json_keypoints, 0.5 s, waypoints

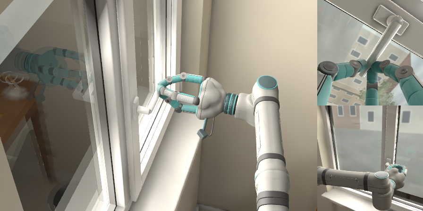R 653 -77 1422, 71 70 1, -1 -1 100, 6, tips 0 -17 177, 7 9 179, -6 9 179. Camera -334 446 2437, 64 -33 -69, -46 -89 -1
{"arm": {"points": [568.2, -161.4, 1421.2, 653.3, -76.7, 1409.3, 653.2, -76.9, 1435.5], "thumb": [0.0, -16.6, 177.0], "index": [7.4, 8.8, 178.9], "middle": [-6.1, 8.7, 179.5]}}

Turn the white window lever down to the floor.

{"arm": {"points": [566.0, -151.7, 1373.2, 648.6, -64.6, 1361.6, 653.7, -69.7, 1384.1], "thumb": [0.0, -14.6, 176.0], "index": [-0.8, 0.1, 173.4], "middle": [2.0, -0.8, 173.2]}}
